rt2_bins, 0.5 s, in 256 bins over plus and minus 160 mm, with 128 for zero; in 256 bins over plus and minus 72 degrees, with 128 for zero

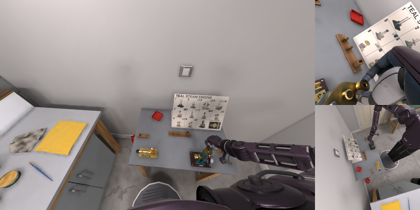R 305 -356 195, 0 0 -100, 96 27 0, 6, tips 12 26 104, 13 52 105, 6 38 53, -8 35 48, -18 35 43. Base. Camera 128 -18 829, 65 -11 -75, -17 -99 0

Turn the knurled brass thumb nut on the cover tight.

0 128 129 128 127 128 201 226 126 118 131 127 138 131 128 128 128 128 128 128 128 128 128 128 128 128
